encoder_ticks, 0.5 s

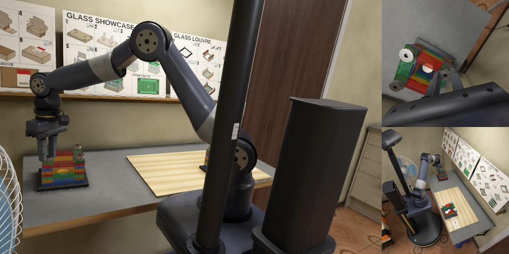R joints -50 50 62 0 68 8, 426 430 111, 1 0 -100, -67 74 0, 26. Torso joints 527. Base. Camera -428 488 463, 80 -54 -26, -52 -84 14
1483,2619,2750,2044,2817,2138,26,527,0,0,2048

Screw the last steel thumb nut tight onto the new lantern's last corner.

1484,2619,2750,2046,2817,2854,17,527,0,0,2048
